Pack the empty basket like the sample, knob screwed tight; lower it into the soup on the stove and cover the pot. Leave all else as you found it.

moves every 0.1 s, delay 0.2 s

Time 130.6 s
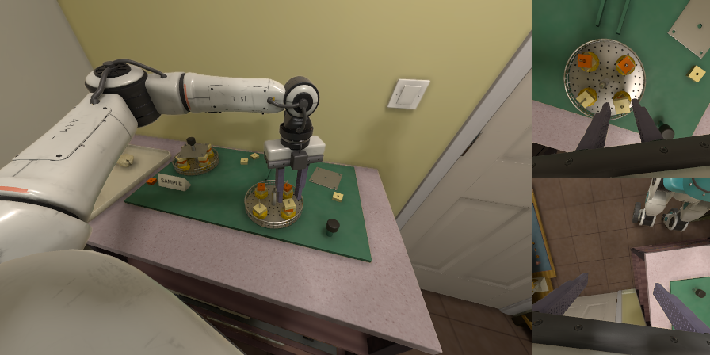C539 R604544259500600500415500553128e610496187 L513586342501600503599499516042e438519332 E532539

L484503548507517498500e482506499
L483507548508518498500
L483508548508518498500
L483507547508517498500
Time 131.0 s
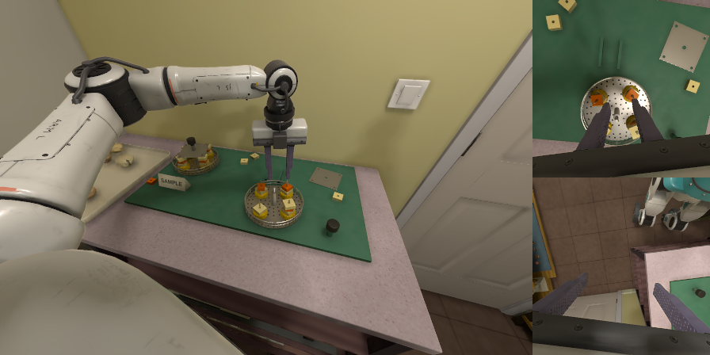C539 R604544259500600500415500553128e610496187 L507585359505599510600495494042e432520332 E532539

L484506547508517497500
L484507547508518497500
L484507548508518498500
L484507547508517498500
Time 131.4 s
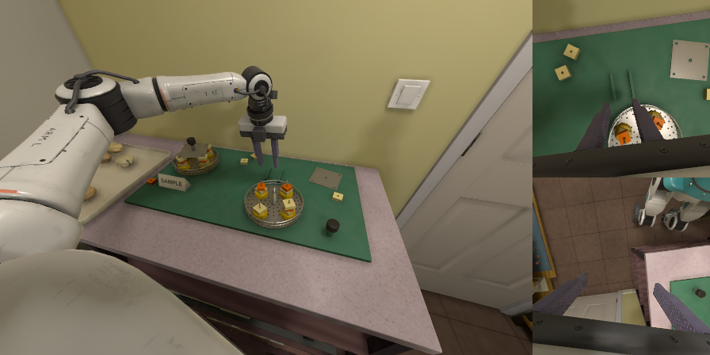C539 R604544259500600500415500553128e610496187 L499588383515597520593493464042e425526332 E532539

L484506547508517497500
L484506547508518497500
L485507546508518498500
L486507546509517498500
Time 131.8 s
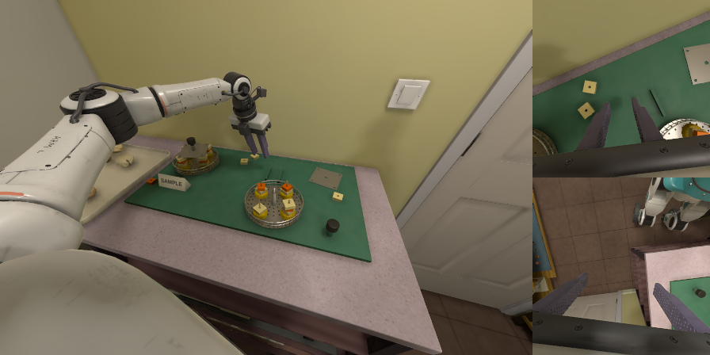C539 R605544259500600500415500553128e611496187 L492591404525594525580495440042e425531332 E532539

L488510538507514498500
L493516522504509499500
L498515510503504499500
hold
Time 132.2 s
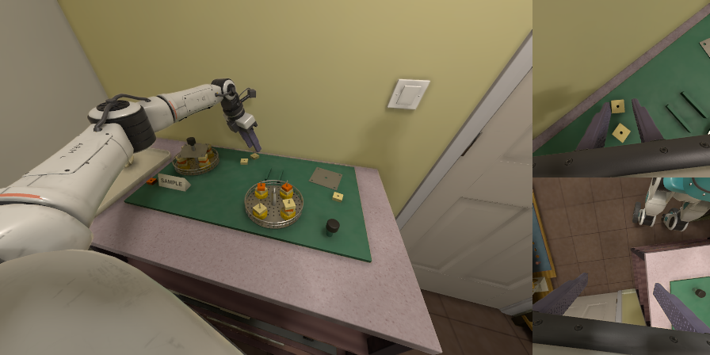C539 R604544259500600500415500553128e610496187 L487597419532591527566499425042e432536334 E532539

hold
hold
hold
hold
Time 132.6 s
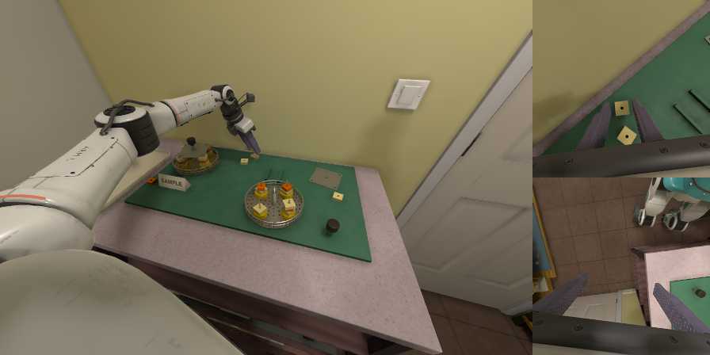C539 R604544259500600500415500553128e610496187 L487598420533590528565500424042e431537334 E532539

L501508501500501501500
L501515501500502501500
L501518500
L500516500
L500509500
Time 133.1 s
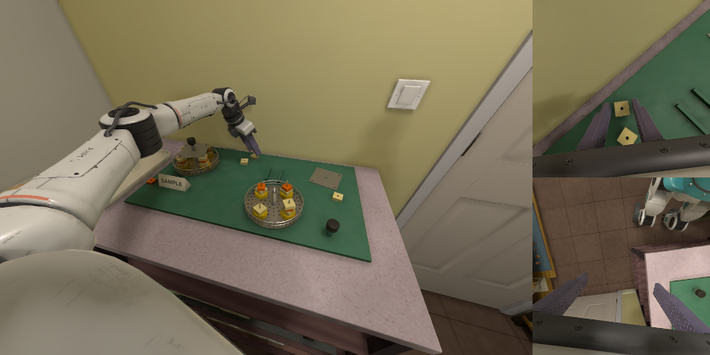C539 R604544259500600500415500553128e610496187 L487602421533590528564500423042e433539334 E532539

L500503500
hold
hold
L500500500500500500484
hold
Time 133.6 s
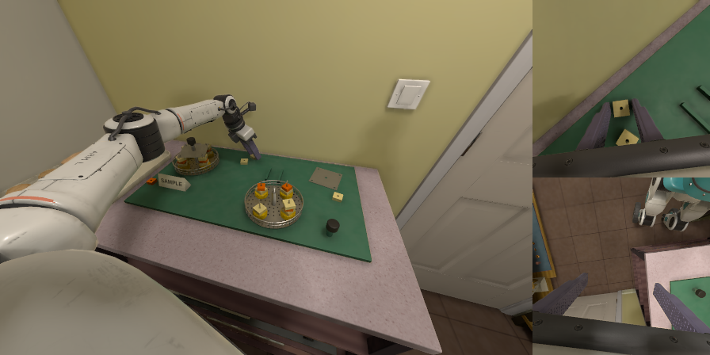C539 R604544259500600500415500553128e610496187 L487606421533590528564500423042e433540334 E532539

hold
hold
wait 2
L500495499500500500496
L500486496
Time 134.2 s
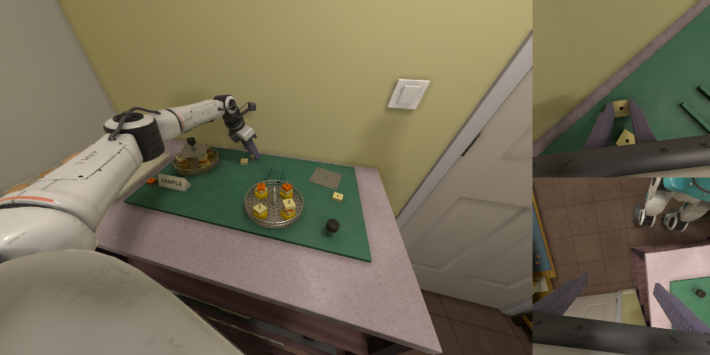C539 R604544259500600500415500553128e610496187 L487606421533590528564500423029e433540334 E532539

L502480485
L504480470499499500500
L505481459e463484489
L507483453
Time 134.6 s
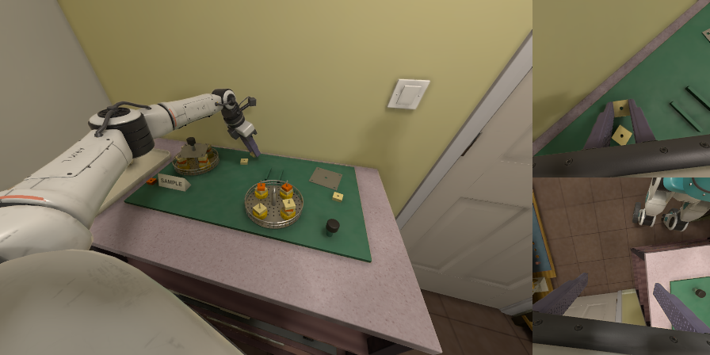C539 R604544259500600500415500553128e610496187 L488598414533590528565501424029e424536332 E532539

L508484449499499500500
L508483448
L507483448499499499500
L507483449
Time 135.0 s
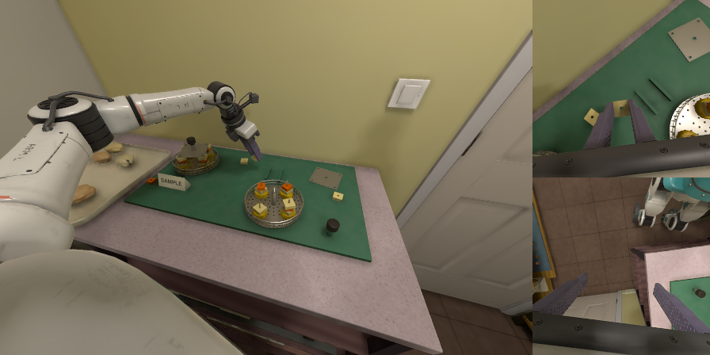C539 R604544259500600500415500553128e610496187 L491590392532590529566501425029e410531327 E532539

L507483449499499500500
L508483449
L507487453499499500500
L505499467
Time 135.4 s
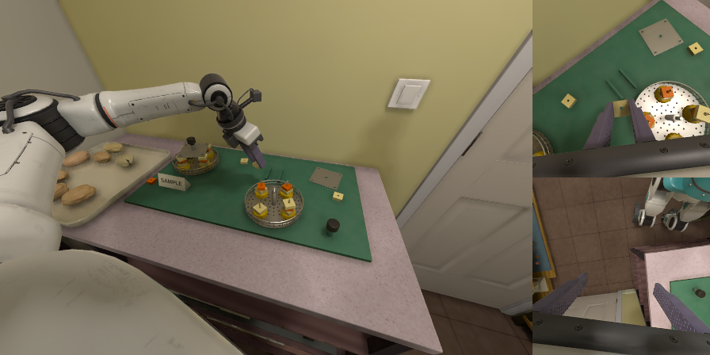C539 R604544259500600500415500553128e610496187 L494584372532590530567500426029e403530323 E532539

L503507482
L502506493
hold
L501500500
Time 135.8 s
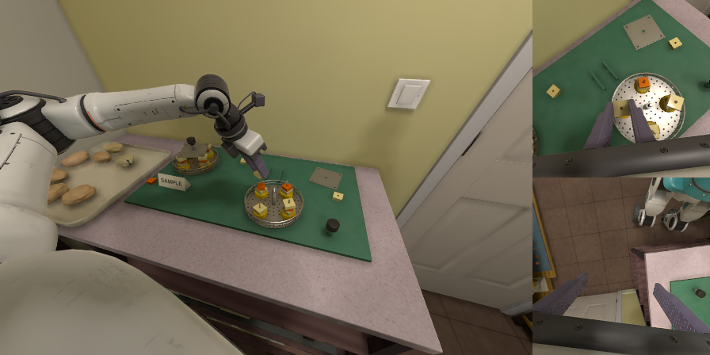C539 R604544259500600500415500553128e610496187 L495584360532590529568500426029e401530322 E532539

hold
L500500500
hold
L500503500
L500509500
L500512500
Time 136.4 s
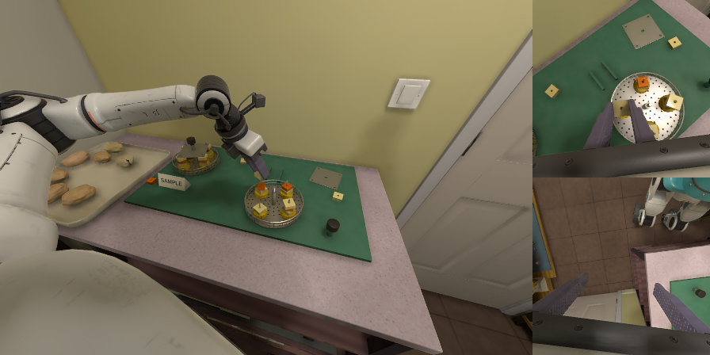C539 R604544259500600500415500553128e610496187 L495584360532590529567500426029e401530322 E532539

L499513500
L499518500
L500524500e499503500
L499526500
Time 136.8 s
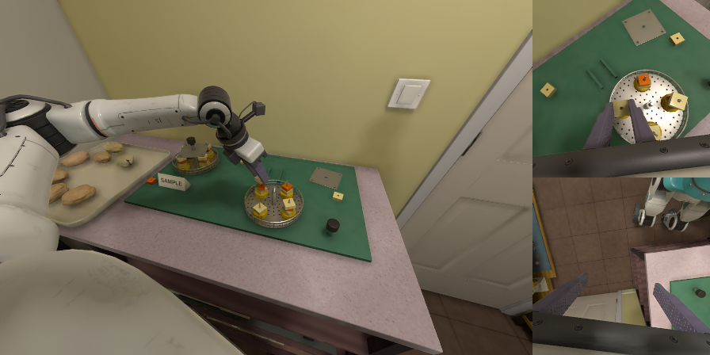C539 R605544259500600500415500553128e610496187 L495589360533590530567500426029e401532322 E532539

L499521500
L499512500
L499505500
L499503500
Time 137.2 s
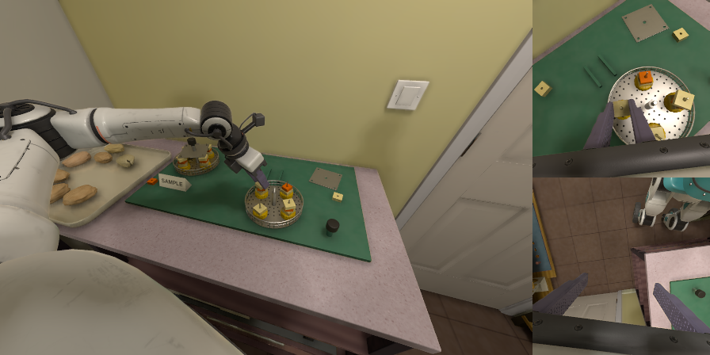C538 R605544259500600500415500553128e611497187 L496594361533589531567500426029e400533322 E532539

hold
hold
hold
L500503500500500501510
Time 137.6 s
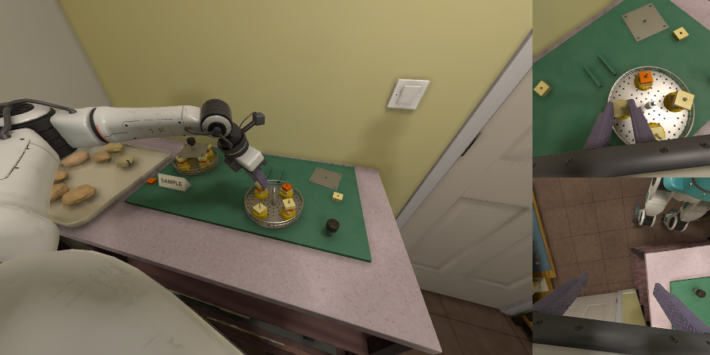C539 R604544259500600500415500553128e610496187 L495594360533590530567500426029e400532322 E532539

L500503500500500501509
hold
hold
L500501500
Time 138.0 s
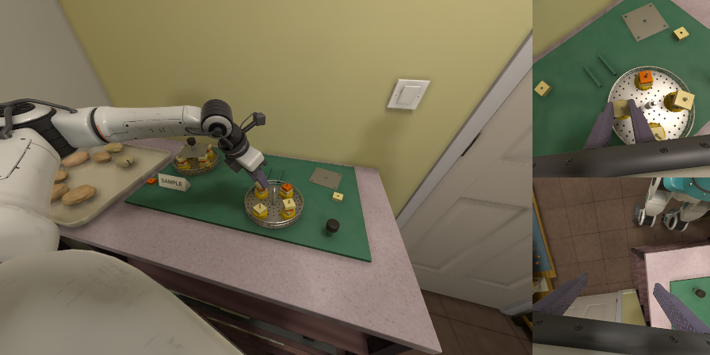C539 R604544259500600500415500553128e610496187 L495594360532590530567500426037e401532322 E532539

L499493500
L498484500
L489474504
L478467508
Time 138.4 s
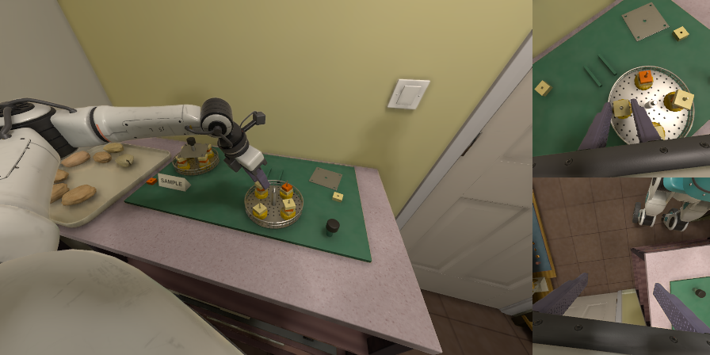C539 R604544259500600500415500553128e610496187 L495591360532590530567500426038e400532322 E532539

L468468511
L460475513
L464483511
L475489508
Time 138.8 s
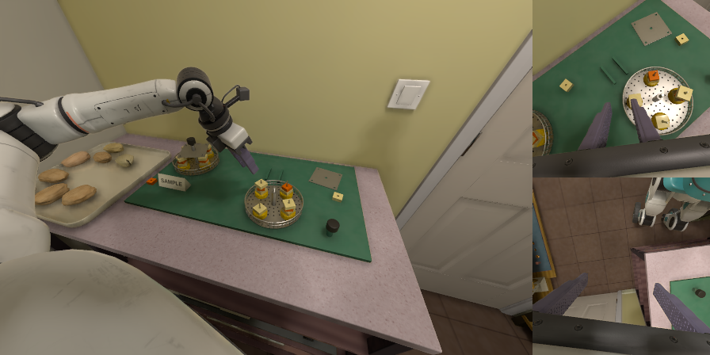C539 R604544259500600500415500553128e610496187 L482578365532590530567500426038e392532315 E532539

L487495505
L495498502
hold
L500501500
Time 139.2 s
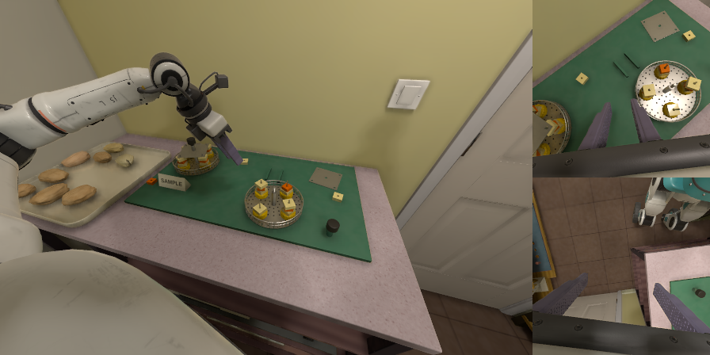C539 R604544259500600500415500553128e610496187 L475575367532590529567500426038e389533312 E532539

hold
B500500507
B500500521
L499500500 B500500534
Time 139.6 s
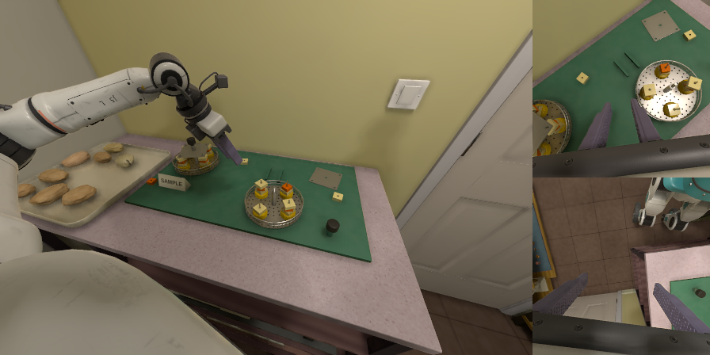C539 R604544259500600500415500553128e610496187 L475575367532590530567500426038e389533312 E532539

R499500501 B500500536
B500500525
hold
R501500499
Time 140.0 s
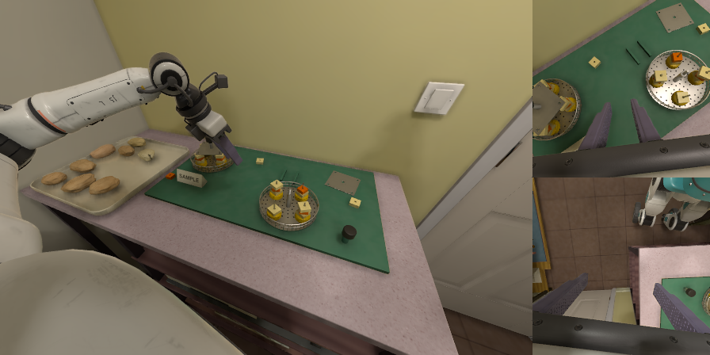C539 R604544259500600500415500553128e611496187 L474575367532590529567500426038e389533312 E532539

L501500500
hold
hold
hold
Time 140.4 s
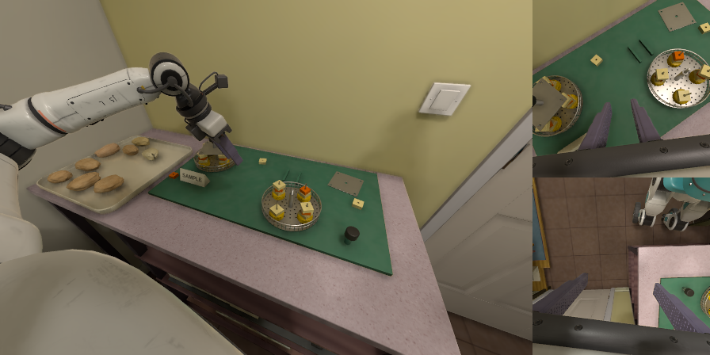C539 R604544259500600500415500553128e610496187 L475575367532590530567500426038e389533312 E532539

hold
L496492501500502501500
L490486503500505502500
L480493505499510504500
L470503508498515506500
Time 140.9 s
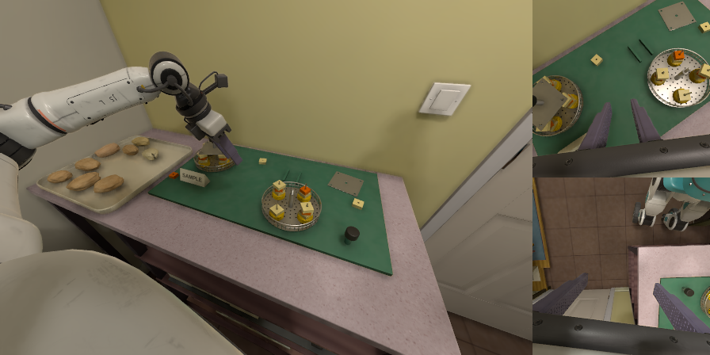C539 R604544259500600500415500553128e610496187 L473573367532590529566501425038e389532312 E532539

L466509509498517507500
L465511509499517508500
L465512510499517508500
L465512510499518508500
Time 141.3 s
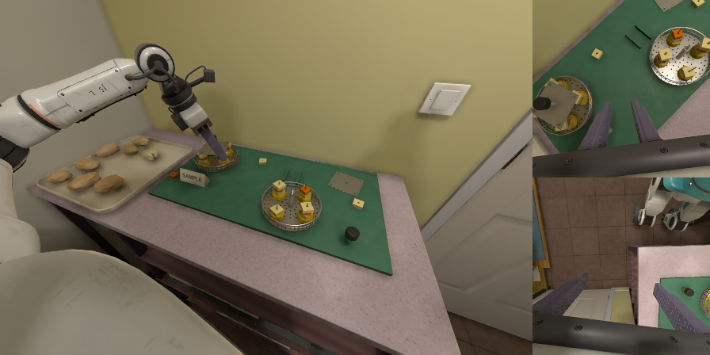C539 R604544259500600500415500553128e611496187 L460574371529594520547504412038e387533310 E532539

L465511509499518508500
L465511509499517508500
L465511510499517507500
L465511510499518508500
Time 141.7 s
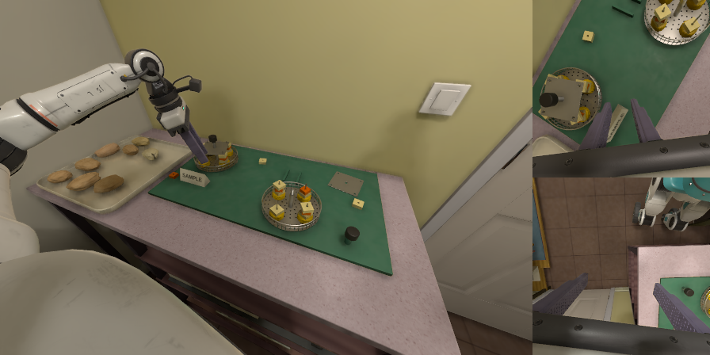C539 R604544259500600500415500553128e610496187 L445579375522597511521507402038e386534310 E532539

L464511510499518508500
L464511510499517508500
L464511510499517508500
L465513511499517508500
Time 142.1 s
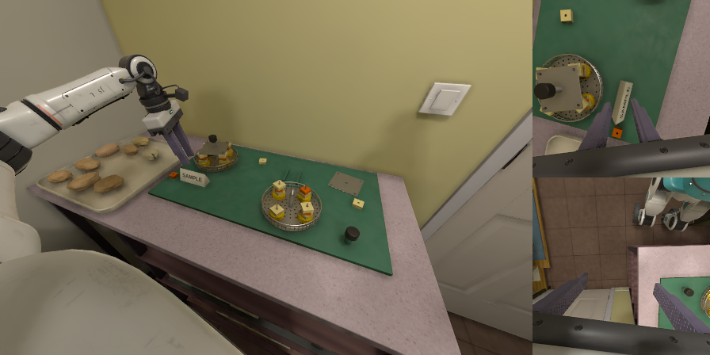C539 R604544259500600500415500553128e610496187 L429584380514599505494506400038e388534311 E532539

L466520511499517508500
L469526509499515507500e504499503
L480526506499510504500
L492522503500504502500
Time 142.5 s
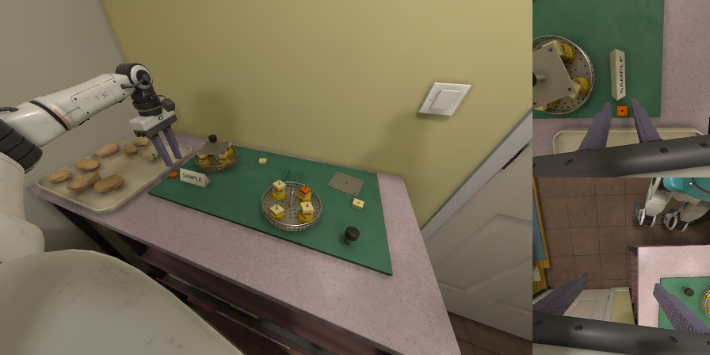C539 R604544259500600500415500553128e610496187 L414592385503600500468501405038e390535313 E532539

L497514501
hold
hold
hold
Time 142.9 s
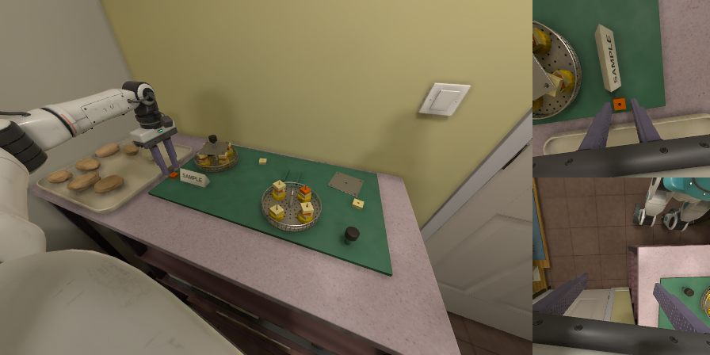C539 R604544259500600500415500553128e610496187 L410600386500600500462500407038e390535314 E532539

hold
L500507502500501500500
L500515504
L500518503500501500500
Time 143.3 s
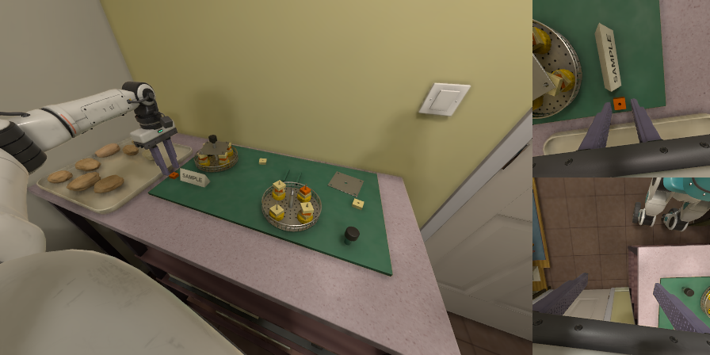C539 R604544259500600500415500553128e610496187 L410601386500600500462500408038e390536314 E532539

L500515501
L499509500
hold
hold
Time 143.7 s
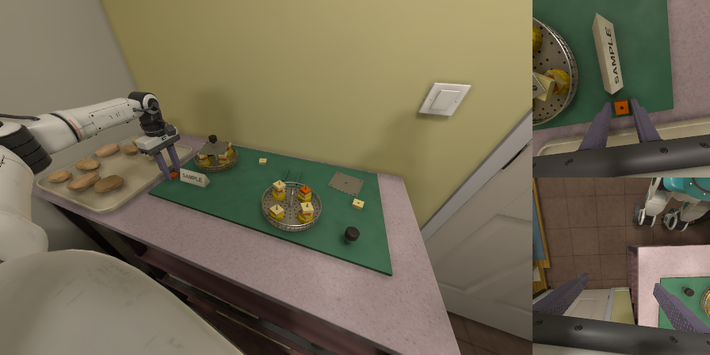C539 R604544259500600500415500553128e611496187 L410607387500600500461500408038e391537314 E532539

hold
L500500500500500500483
hold
hold
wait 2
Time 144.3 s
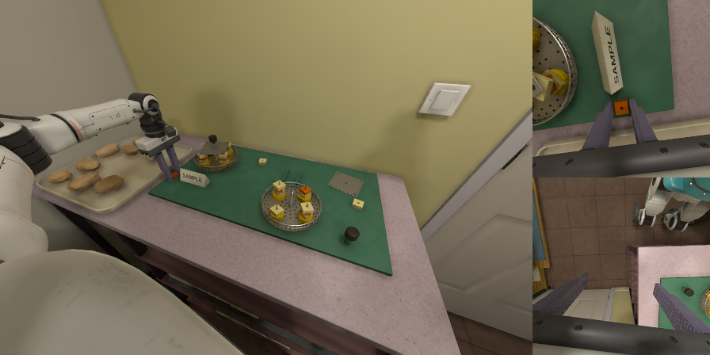C539 R604544259500600500415500553128e610496187 L410607387500600500461500408024e391537314 E532539

hold
L500495500500500500496
L500486500
L503474498
L508462496
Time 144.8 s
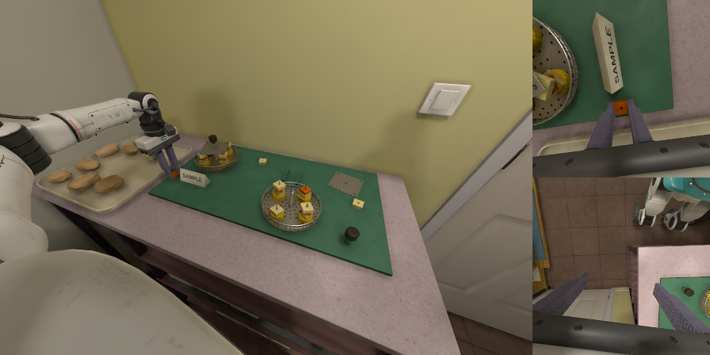C539 R604544259500600500415500553128e611496187 L409605387500600500461500408024e391536314 E532539

L518463490
L532475484
L541487480
L545494478
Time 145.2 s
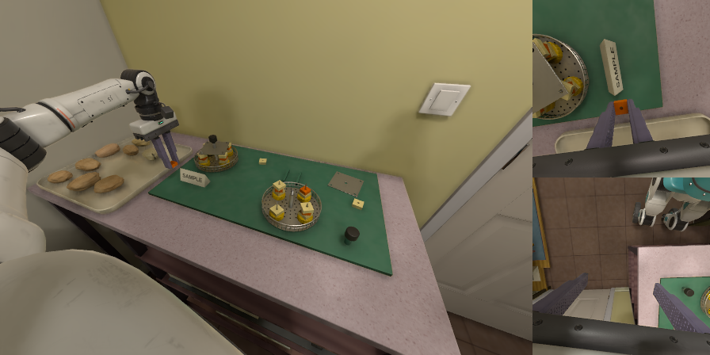C539 R604544259500600500415500553128e611496187 L416591384500600501461500408024e390534314 E532539

L546498476
L547499476
L546498477e508493506
L546498477e510492508
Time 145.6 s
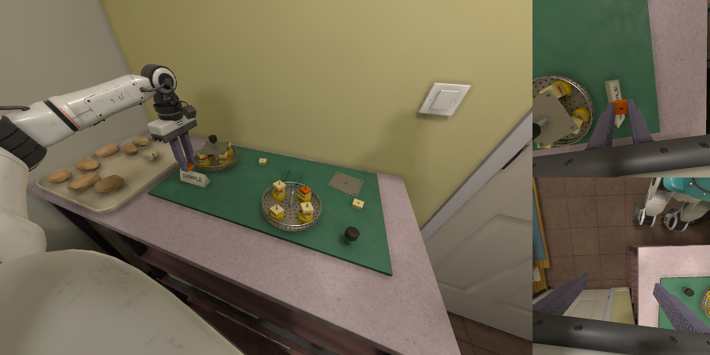C539 R604544259500600500415500553128e611496187 L438589372499600501461500408024e391534315 E532539

L546498478e512496510
L545499477e515497512
L545498477e518494513
L546498477
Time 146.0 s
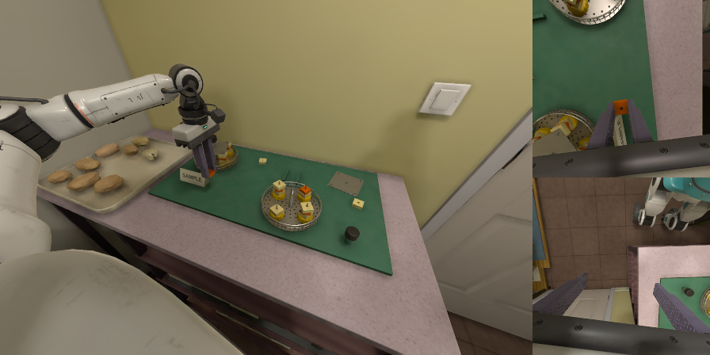C539 R604544259500600500415500553128e610496187 L458588362500600500461500408024e397531319 E532539

L546498477
L545498477
L545498477
L546498478
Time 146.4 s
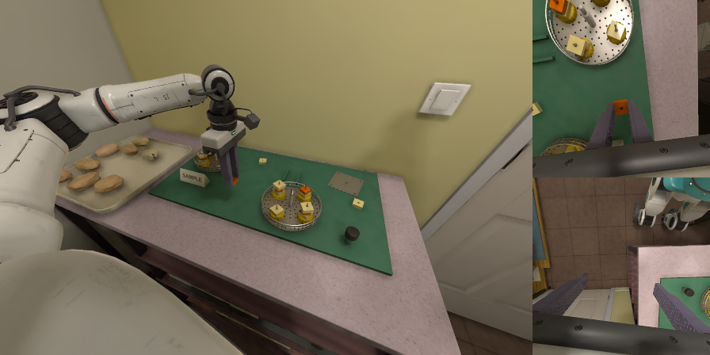C539 R604544259500600500415500553128e610496187 L475587353499600500461500408024e405529324 E532539

L546498478e534490512
L545498478
L538498481
L528499486500501499500
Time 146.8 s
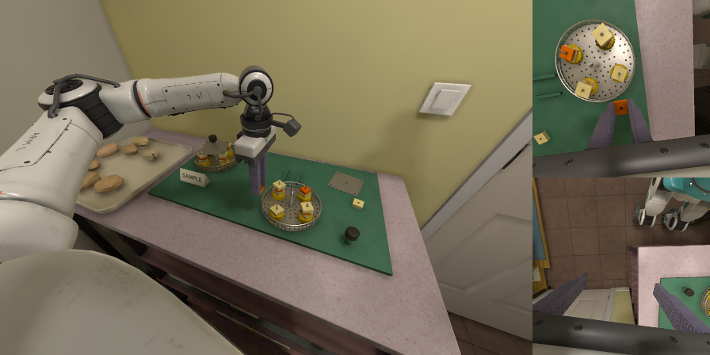C539 R604544259500600500415500553128e610496187 L496586342499600500461500408024e420526330 E532539

L516499492
L506500497
hold
L499500500
